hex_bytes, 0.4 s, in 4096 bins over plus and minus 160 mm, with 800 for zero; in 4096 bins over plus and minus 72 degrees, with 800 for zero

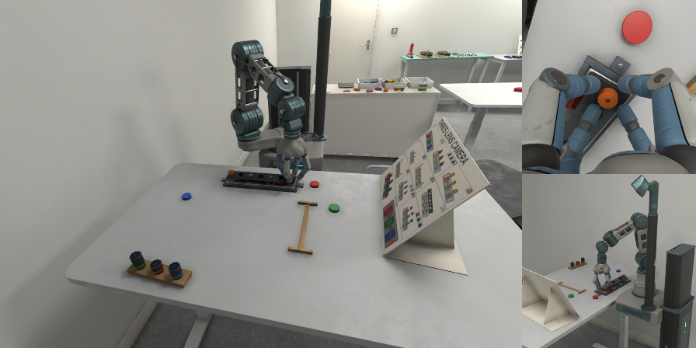R 88 515 837, 0 100 0, -44 0 -90, 37, tips 0 -28 157, 28 0 158, 0 28 157, -28 0 158. Base. Camera 568, -3 52 86, 100 7 0

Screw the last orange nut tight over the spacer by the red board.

8008008008047FE2DAC53800800800800800800800800800800800800800800800
